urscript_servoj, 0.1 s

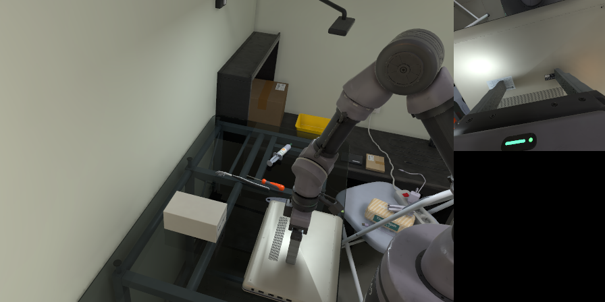R joints 16 35 128 -5 19 -21, 370 -100 35, 0 0 -100, 0 100 0, 110. Torso joints 78. Camera 377 641 818, 22 -79 -57, -95 -30 6
servoj([0.2861, 0.6144, 2.2351, -0.0822, 0.3360, -0.3722])
rq_move(0)
set_torso([0.078])

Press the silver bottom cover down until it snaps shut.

servoj([0.2854, 0.5732, 2.2386, -0.0927, 0.3797, -0.3846])
